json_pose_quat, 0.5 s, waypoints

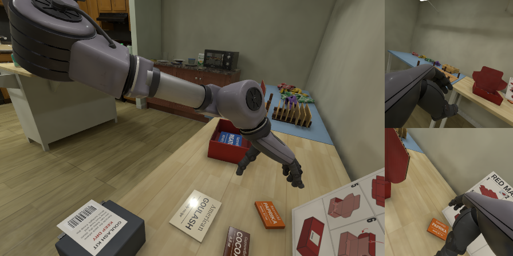R 413 -697 950, 0 0 -100, 84 -54 0, 96, tips 15 -17 120, 27 111 122, 5 111 123, -17 112 119, -41 107 100. L 380 251 1046, 6 -86 -50, -96 9 -26, 33, tips 15 -23 124, 23 -71 125, 5 -71 125, -13 -71 122, -33 -72 109. Base. Camera 47 -885 1241, 51 74 -44, 84 -53 7
{"right": {"position": [0.413, -0.697, 0.950], "rotation": [0.002, -0.878, -0.479, -0.002], "gripper": 0.096, "thumb": [0.015, -0.017, 0.120], "index": [0.027, 0.111, 0.122], "middle": [0.005, 0.111, 0.123], "ring": [-0.017, 0.112, 0.119], "little": [-0.041, 0.107, 0.100]}, "left": {"position": [0.380, 0.251, 1.046], "rotation": [0.282, 0.535, -0.681, 0.412], "gripper": 0.033, "thumb": [0.015, -0.023, 0.124], "index": [0.023, -0.071, 0.125], "middle": [0.005, -0.071, 0.125], "ring": [-0.013, -0.071, 0.122], "little": [-0.033, -0.072, 0.109]}, "base": [0.000, 0.000, 0.000]}

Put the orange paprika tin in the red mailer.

{"right": {"position": [0.415, -0.762, 0.946], "rotation": [0.000, -0.865, -0.502, 0.001], "thumb": [0.015, -0.018, 0.121], "index": [0.027, 0.110, 0.122], "middle": [0.005, 0.111, 0.122], "little": [-0.041, 0.106, 0.099]}, "left": {"little": [-0.033, -0.071, 0.109]}}
